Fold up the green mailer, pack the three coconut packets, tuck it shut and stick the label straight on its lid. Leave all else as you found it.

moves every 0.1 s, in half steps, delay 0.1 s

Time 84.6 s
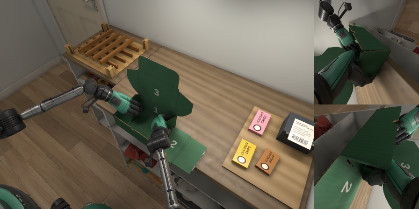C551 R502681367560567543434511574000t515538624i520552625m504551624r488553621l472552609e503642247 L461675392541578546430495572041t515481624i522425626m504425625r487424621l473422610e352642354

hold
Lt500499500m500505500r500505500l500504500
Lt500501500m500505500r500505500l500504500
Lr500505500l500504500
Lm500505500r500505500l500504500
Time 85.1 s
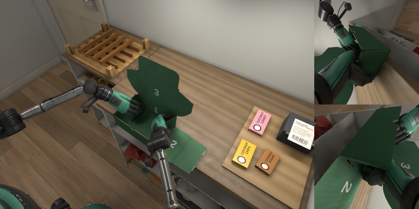C551 R502681367560567543434511574000t515538624i520552625m504551624r488553621l472552609e503642247 L461675392541578546430495572037t515481624i521425626m504432625r487432621l473428610e352642354

Lm500505500r500505500l500505500
Lt500492499i499505499m500501499r500501500
Lt502474494i499514497m500505498r500499500
Lt504460485i499522494m501510495
L502500502t504462484
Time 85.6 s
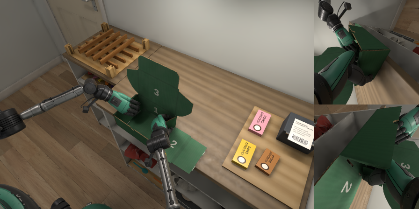C551 R502681367560567543434511574000t515538624i520552625m505551624r488553621l472552609e503642247 L461675393541578546430494571025t516474624i521432624m504437624r487435621l473433610e352642354

L506500499t504464483i500514495m500506497
L510498498t502469485
L510498498t503467484i500515495m500509498r500504500l500504500
L510498500500504498500t503468484i499514495m500510498r500507500l500507500
L508498500i499513496r500507500
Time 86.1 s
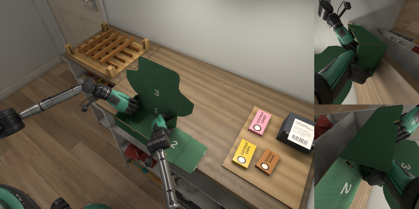C551 R503681367561567543434512575000t515538624i520551624m505550623r488553621l472552609e503642246 L460675394541579546430494571003t517462621i521443622m504445622r487437622l473435610e352642354

L507496503t502468483i499514495m501510497r500506500l500505500
L505496505498502498500t502467483i500515495m501511496l500504500
L504494507495502497500i499516494m501512495r500503500
L502494508495500495500i499517493m500513494
L498494509494500493500m501514493
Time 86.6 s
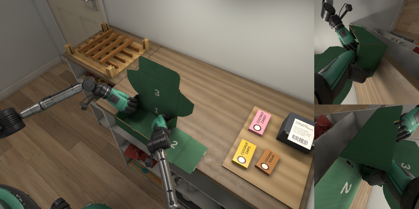C551 R503681367561567543434511575000t515538624i520551624m505550623r488553621l472552609e503642246 L460674395543579544432497573002t517461622i520442624m504444624r487445622l473443610e352641354

L496494511495500495500t503466481i500520491m502517492r501507497l500501500
L495494513495498495500t502466482l500503500
L495494513
L495494513497498497500m504518490l500503499
hold
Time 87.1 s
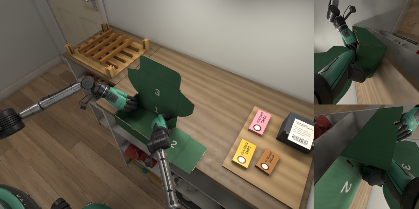C551 R503681367560567543434511575000t515538624i520552625m505550623r488553621l472552609e503642246 L459674395547579540433502574002t514461622i517443624m500444625r487445622l472444610e351642354

hold
hold
R506516492498494500500t501511496i500495498 L500498510
R507510486499490504500t500499500i500499500m500499500 L502500510502498500500
R509504484499488506500i500500499m500501500r500501500l500501500 L504500507502498502500m501519489l499503499
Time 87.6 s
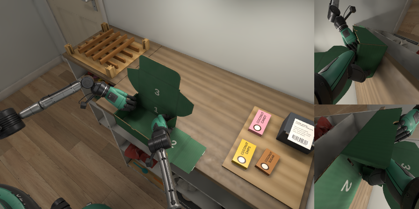C551 R502681367558568544432510573000t515539624i520553625m504551624r488553621l472552609e503641246 L459674396547579540433503574002t515461622i517443624m504444625r487445622l473444610e352642354

R509496484499488506500t500498500i500501500m500502500r500502500l500502500 L505500505502498502500
R508494488501490504500t500499500i500502500m500503500r500503500l500503500e516478488
R503494495t500498500i500503500m500503500r500504500l500504500 L504498499502500500500
R502496500500498502500t500492499i500509500m500510500r500509501l499510500 L502500500t503465480i503518492m502518489l499500500
R500500500t500486500i501515501m500515501r500514501l499514501 Lr500504498l501500500
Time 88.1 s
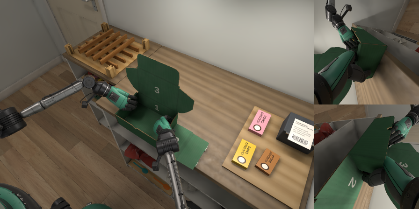C551 R504680364552570549427507567006t515534625i520555625m504555624r488558621l472556608e507637243 L460674396546579542433500574002t515462623i517443624m503446624r488447621l472447609e353641354

Rt500483500i501518501m500516501r500512501l500518501
Rt500490500m500512501r500511500l500513501 Lt499468483i499515494
R497496497l501509500 Lt497475488i498510496m501516491r501502499l500501500
R496488493500498502500 Lt496477490i498509497m501515491
R495476487501496506500 Lt497473487i499512495m501517490
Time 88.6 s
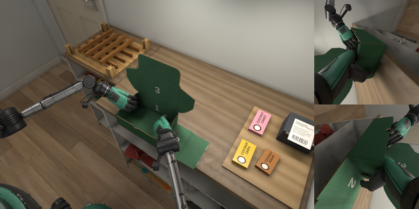C551 R503679364551571549426507567041t515519624i520575626m504574625r488575621l472577610e507636242 L460674397546579542433500574003t517462623i521443624m504446624r487447621l473447609e353641354

R492462481500494510500 Lt499469484i500515494m502518489
R489454478501494512500 Lt500465481i499518492m502519488r500503499
R487446478500494510500 Lt498472486i499513495m501517489r500502499l500499500
R485442479497494507500 Lt496477490i499510496m501516490
R485440477497494505500 L500502500t497473487i500513495m501517489
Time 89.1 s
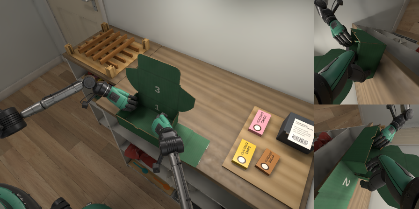C551 R501668359543574552423500563042t515518624i521575626m504575625r488575621l472578610e511632237 L460674397546579542433500574003t517462623i521443625m505446624r487447621l473447609e353641354

R489444468497496503500 L500506500t496477490i500510496m500516490r500501500
R498452455498496500500 L500510498l500501500
R514470433500496500500 L500514498m502517489
R526484414502494500500 L500518500t498481492i499508497m503513492
R530494413 L500524500498500500500t500493498i500503499m501505498r500501500l500499500
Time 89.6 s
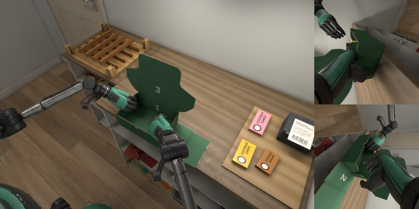C551 R501656346539575553420500560042t515518624i521575626m504575625r488575621l472578610e514625228 L460675397546578542432500574003t515462623i521443625m503446624r487447621l473447609e353642354

R527498428502496498500 L502528500496500501500t501500500i500499500m498500500r500499500
R518500459 L502532500496500499500t501501500i500498500m496499500r500498500l500498500
R509502486 L500530500495500497500t502500499i500497500m499498500r500497500l500497500
L500530502t501500499i500497500m500497500r500497500l500497500
L500532502500502498500i500499500
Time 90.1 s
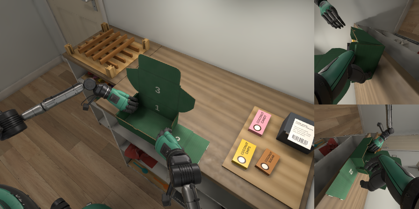C551 R505655333539574555418500558042t515518624i521575626m504575625r488575621l472578610e514616211 L460677396547579539432505573010t515467624i521440624m502444624r487445621l473444609e353643353

R503502503 L500530502502502498500i500501500
Lt501498499
Lt502497499
hold
Lt502496500
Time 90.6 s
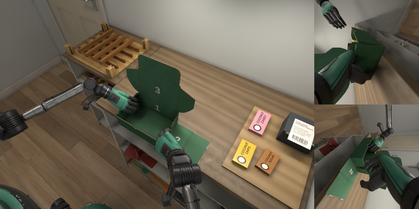C551 R505655332539574555419500558042t515518624i521575626m504575625r488575621l472578610e514616211 L461677396548580537432506573011t515468623i521441624m503442624r487443621l473443609e354643353

L498528502
hold
Lt501496499
hold
hold
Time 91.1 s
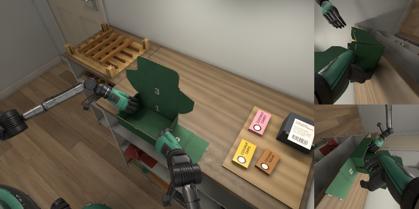C551 R505655332539574555419500558042t515518624i521575626m504575625r488575621l472578610e514616211 L461677396548580537432506573010t516466623i521441624m503442624r487443621l473443609e354643353

hold
Lt500497498
Lt500498499i500498501
L498518500506498501500t499502501i500502501m501503501r500504500l500504500
L496506501509496502500t499504502
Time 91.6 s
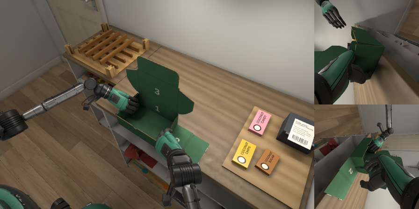C551 R505655333539574555419500558042t515518624i521575626m504575625r488575621l472578610e514616211 L461677396547580537432506573010t516466623i521440625m503442624r487443621l473443609e354643353

R501500504 L497496503511494502500i500505500m501504501r500505500
L496490501511494502500i500506500m501499500r500499500
R500500500 L498490498t500497499i500501499m501501499r500501500
R499502496 Lt501484496i499507497m500504498r501502499l500501500
R501510487 L497498497t503469488i499514493m500509496r501504499
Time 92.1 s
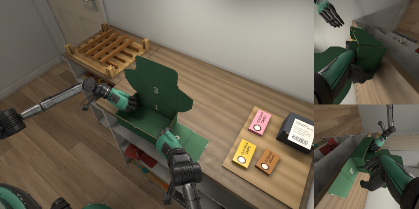C551 R506656333539574554419500558042t515518624i521575626m504575625r488575621l472578610e514616211 L460676396543579543429500570009t515469624i521444625m504445625r487447622l473447609e352642353

R503518475502498500500 L496498493500502500500t505459478i498523488m501512494r501505498
R502526465 L496498491t505460478i498524488m501513494r501505498
R503530460503498497500 L493498489500502500500t504463479l500501500
R505532458 L494498491500502500500t501481492i499512495m500506497r500502499
R505532458502496500500 L497498495500502500500t500501500i501500500m501500500r500499500l500499500
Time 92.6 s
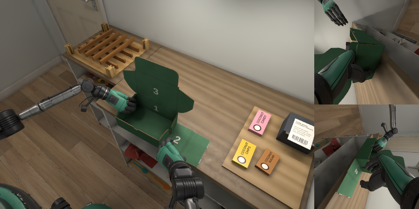C551 R506661325539573556418500557042t515518624i521575626m504575625r488575621l472578610e513612204 L459675394544579543430500571003t516463623i521444625m503447625r488448621l473448609e350642353

R503532458502496500500 Lt500501500i501499500m501499500l500498500
R505534458502496498500 L500500498t500501500i500499500m500498500r500498500l500497500
R504532462502498498500 L500496498t499501500i500498500m500497500r500497500l500497500
R501530469 L500492498t499503500i500497500m500496500r500496500l500496500
R496530480502498500500 L497482497500498500500t499510500i500490499m500488500r500488500l500491500
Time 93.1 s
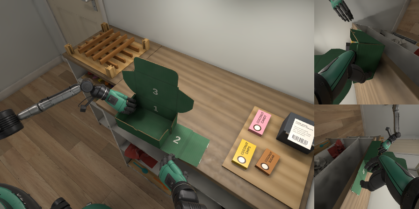C551 R507670315539571559416500555042t515518624i521575626m504575625r488575621l472578610e511605197 L459675393544579543430500572010t516467624i522441626m504444625r488446621l473445609e350642353

R492530494 L494470493497494503500t499515500i499485500m500485500r500484500l498482501
R492528500 L489458486492490508500t499517500i499483500m500484500r500481500l499479501
R490528502 L485448481485484514500t500515500i499485500m500484500r500481500l500483500
R490526502 L487444480476480522500t500508500l501489499
R490526502 L497448484467478526500t500498500i500499500m500497500r500497500l500495499
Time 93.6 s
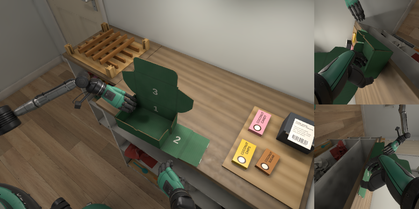C551 R505678313538571560416500554042t515518624i521575626m504575625r488575621l472578610e510606197 L456665390534585540424501565052t515488624i521420625m504421625r488420621l472420610e348639355

R490528500 L516460482463474527500t500498500i500501500m500501500r500501500
R490528500 L539478475463470525500m500501500
R490528502 L556496465464466522500
R492526502 L561510462467464520500
R492524502 L552534468475468516500
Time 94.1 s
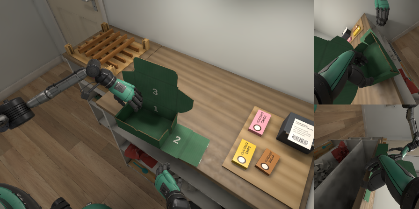C551 R503685314538571560416500554042t515518624i521575626m504575625r488575621l472578610e510611198 L463659382507599514409500542051t515486624i521420625m504420625r488419621l472417609e363634359

R492520500 L533562482480476513500e535508490
R494514499 L515576495488486509500
R496508501 L504578499495494503500
L500566498
L500548500
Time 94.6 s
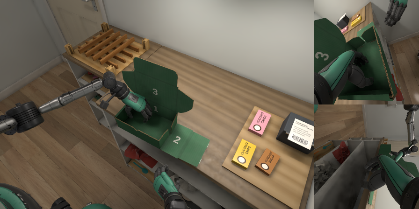C551 R501689314538571560416500554042t515518624i521575626m504575625r488575621l472578610e510614199 L469676378497600500404497528052t515486624i521420625m504420625r488419621l472417609e372636356

L502530500
L500524500
L496524501
L496524501m500497501
Li500497501
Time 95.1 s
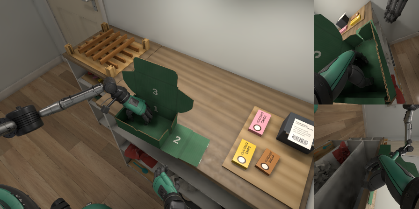C551 R501689314538570560416500554042t515518624i521575626m504575625r488575621l472578610e510614199 L470680378500600501404499528050t515486624i521421625m504422625r488419621l472417609e372639354

hold
Lm500496501
Li499496501m500495501
Lt500500501
R502500502 Li499495502m500495502
Lt500501501
Li500494501
hold
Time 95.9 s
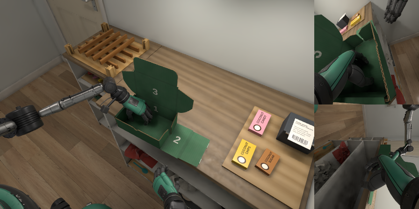C551 R501689314538570560416500554042t515518624i521575626m504575625r488575621l472578610e510614199 L469680378500600500404500528051t515487625i521422626m504419626r488419621l472417609e372639354

Lt500500499
L498522500i500493500m499497501
L498508500
L501496496500500508500
R502500502 L508488482494506508500i500495500
L515486466485512507500i500502499
L522490450479516507500i500504499m501502499
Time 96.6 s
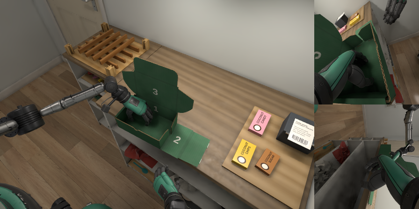C551 R502689314538571560416500554042t515518624i521575626m504575625r488575621l472578610e510614199 L470679377497600498404497529056t515487624i521415626m503417626r488419621l472417609e373638355

L524496443477518507500i500504500m501503499
L524502441477520507500
L519502449479520507500
L505502460486516503500
L492500473494514501500
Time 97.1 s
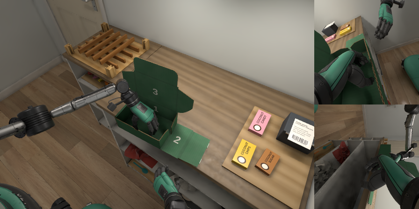C551 R502689314538571560416500554042t515518624i521575626m504575625r488575621l472578610e510614199 L476678362489597480411499545053t515487624i521419626m504419626r488419621l472417609e385636351

L485500481498512500500
L487500487498510500500
L491500496500506500500
L494500508504498499500
L492498528512488497500
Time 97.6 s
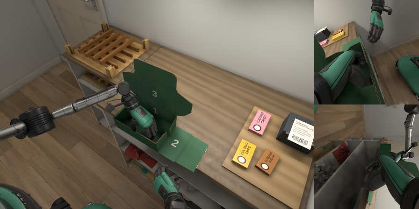C551 R501689314538571560416500554042t515518624i521575626m504575625r488575621l472578610e510614199 L473678357486597478416500554052t515487624i521420626m504419626r488419621l472417609e385637351

L487498552517480494500
L486496567523474491500
L485498569525472492500
L487502560523474493500
L491508549517480494500
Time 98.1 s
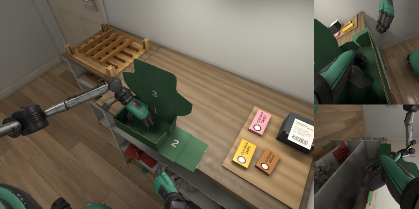C551 R501689314538571560416500554042t515518624i521575626m504575625r488575621l472578610e510614199 L470678371494600493407497537052t515487624i521420626m504419626r488419621l472417609e376638354

L494516528510488498500
L498524511
L500522502502500500500
L496526501
L496526501
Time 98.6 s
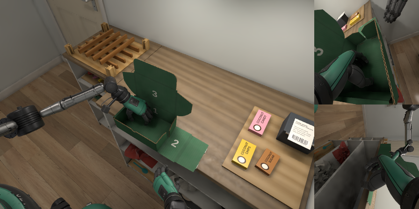C551 R501689314538570560416500554042t515518624i521575626m504575625r488575621l472578610e510614199 L469680378498600501404498528051t515487624i521421625m505421625r488419621l472417609e372639354

Lm499498500
L497526503i500498500
Li500497501m499497501
R503508505
R512540516498496500500
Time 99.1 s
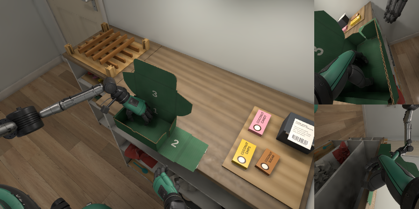C551 R501689313538570560416500554042t515518624i521575626m504575625r488575621l472578610e510614199 L470680378500600501404500528051t515487624i521421625m504421624r488419621l472417609e372639354

R521564528498492500500 Li499496501m500497501
R529552537500494500500
R532524542
R532506540
R530498534e504512526 Lm500497501
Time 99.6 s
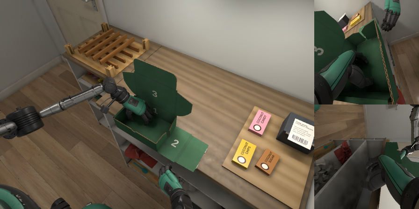C551 R506699320536571561414500551042t515518624i521575626m504575625r488575621l472578610e509626206 L469680378500600500404500528051t515487624i521421625m504420625r488419621l472417609e372639354

R528484514 Li499495501
R530468497 L498526500
R537456483 Lm500497501
R543448480l498499500
R537442482
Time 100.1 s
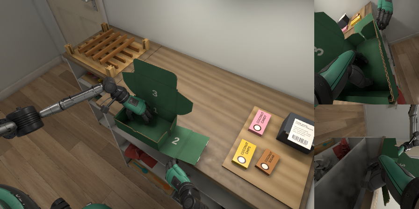C551 R513693322536570561414500551042t515518624i521575626m504575625r488575621l474578609e510624207 L469680378500600501404500528052t515487624i521420625m504419625r488419621l472417609e372639354

R526440490 Lm500498501
R509436502l497500500 Li501497500
R491436514
R477438526l497500500
R466444532l497500500
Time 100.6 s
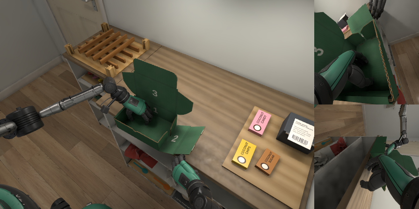C551 R517677320536570561414500551042t515518624i521575626m504575625r488575621l474577609e511615202 L470680379500600501404500528053t515487624i521420625m504419625r488419621l472417609e372639354

R459450536 Li501497501
R455456539l496501500 L495526497500500508500m500499502
R450464542
R450474540e507514531
R458484534r499501500l501500500
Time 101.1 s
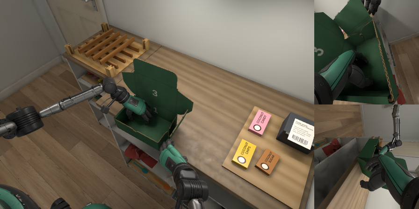C551 R506665329536570561414500551042t515518624i521575626m504575625r488575621l470578609e513616207 L470680379500600501404500527053t515487624i521420626m504419625r488419621l472417609e372639354

R472492523500500502500l502500500
R491500506504498509500r499502500l502500500 Lm500499501
R509504494510498516500
R523510485514500526500e491498469 Lm500500501
R530512479520500534500r500502501e482518463
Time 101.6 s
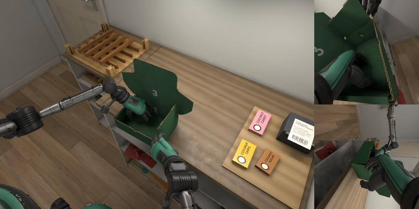C551 R500663333532571564414493550042t515518624i521575626m504575625r487575621l472578609e513617209 L470680379500600501404500527053t515487624i521420626m504419625r488419621l472417609e372639354

R541518474523500540500e469544464
R555522469524500542500e460562470
R564526465526500543500e449584481
R573530459529500547500r500499500e438604497
R572532457526500543500e438600516 Li502497500
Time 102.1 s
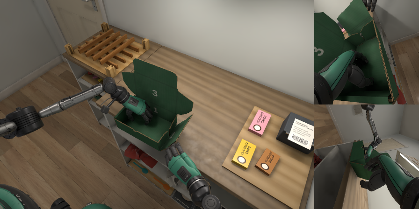C551 R511667325507563577423454545042t515518624i521575626m504575625r487577622l472578609e505629201 L470680379500600501404500527053t515487624i521420626m504419625r488419621l472417609e372639354

R562528464520500536500e453576529
R538520479514500526500r500499499e471546527
R517512492e487520515 Li501498500
Lm500500501
hold
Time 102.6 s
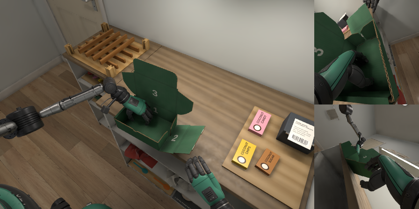C551 R523672317492548587440428535042t515518624i521575626m504575625r487575621l472578609e495646206 L470680379500600501404500527053t515487624i522417625m504420625r488419621l472417609e372639354

Li500501500
hold
Li500502500
R498500502
Li499502500
Lt500499501i499503501
hold
L494526499i499504501
R506502509 Lm501499501
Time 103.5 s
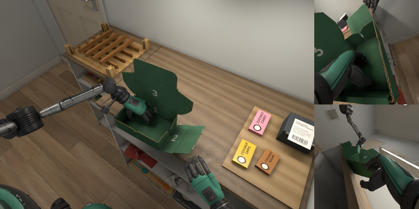C551 R523672317492549587440428535042t515518624i521575626m504575625r487575621l472578609e494646206 L470680378500600501404500527053t515487625i521418625m503420625r488419621l472417609e372639354

R528504535500498500500e505518550
R549506565 Li499504500
R559506581498496500500 Lt501499499i500505500m501499501
R559504581498496500500
R540498571500496502500 Li500505500m501498501
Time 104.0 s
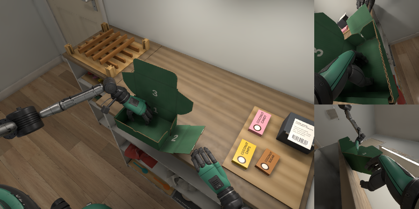C551 R531673328490549587439428534042t515518624i521575626m504575625r487575621l472578609e498649222 L470680378500600501404500527052t515487625i521418626m504420625r488419621l472417609e372639354

R520490561 Lt500501500
R495480550498498500500 Lm500497501
R477470542498500498500 Li499505500
R465464535497500497500
R460460532497500495500e501502477
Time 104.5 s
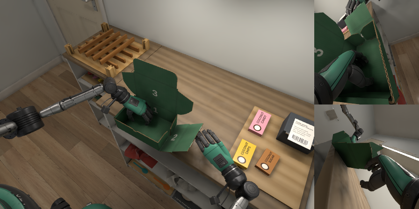C551 R533668344487549586439428532042t515518624i521575626m504575625r487575621l472578609e501646239 L470680378500600501404500527052t515487624i521419626m504421625r488419621l472417609e372639354

R458460532496500493500e504498481 Li500506500m500496501
R458462534496500493500e503498485
R454468535496500493500e502498491
R451476538495500489500m499501500e503496495
R447484538495500487500 Li500507500
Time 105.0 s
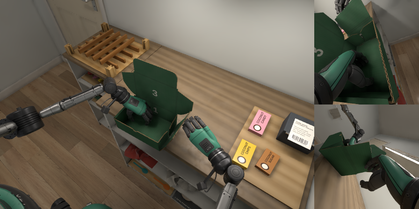C551 R522658352490553584434433534042t515518624i521575626m504575625r487575621l472578609e501646235 L470680378500600501404500527052t515487624i521419626m504421625r488419621l472417609e372639354

R446494541493500485500 Lm500495501
R445506539493500485500m500501500
R449514536493500485500i501500500
R456522530493498489500i501501500
R464528522494498491500 Li500508499
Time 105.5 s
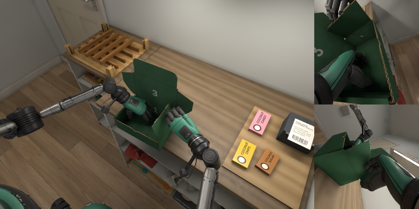C551 R508657361498558581426445538041t515518624i520573625m504576625r487575621l472578609e502645237 L470680378500600501404500527052t515487624i521419626m504420625r488419621l472417609e372639354

R472534514494498491500m500499500 Lm499495501
R481534508492496490500i501504500e503496503
R487532507489496486500i501504500e512486506
R494528508483498479500
R495524507480498476500
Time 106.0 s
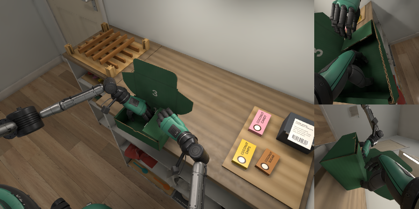C551 R501665364502564577420455540042t515518624i521576625m504575625r487575621l472578609e502644239 L470680378500600501404500527051t515486624i521420625m504420625r488419621l472417609e372639354

R495524507478498474500 Li500507500
R495526507477498472500t501503500i500499500m500499500r500496500l500495500
R497528507477498472500t501508499i500496500m500498500 Lm500495502
R497528505475498473500
R497528507478500474500i500496500r500498500l500498500 Li500506501
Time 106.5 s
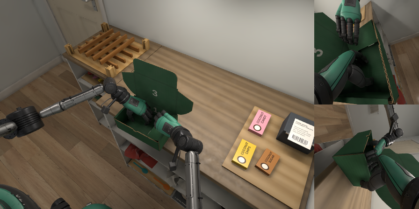C551 R500671364518575564412484544041t515519624i521577625m504574625r487572621l472574609e506637243 L470680378500600501404500527051t515487624i521420625m504420625r488419621l472417609e372639354

R497524507483500479500t501508500i500496500m500498500r500498500l500498500 Lm500494502
R497518505488500484500t501505500i500497500
R499510504t501504500i500499500
R499506504498500498500t501502500m500501500
Ri501501500
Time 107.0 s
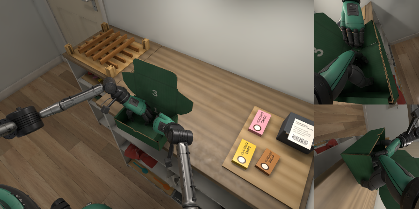C551 R500676364532578554411505545037t514521624i520574625m504571625r487570621l472572609e508634247 L470680378500600501404500527052t515487624i521420626m504419626r488419621l472417609e372639354

Rt501506499i501499500m501500500 Li500505499
Rt502516497i500493499m500497499
R501504504t502517496i500492499 Lm499495501
R501502504t502519496i500490499m500495499r500498500l500498500
R501502506500498502500t502519495i500491498m500496499r500497500l500497500
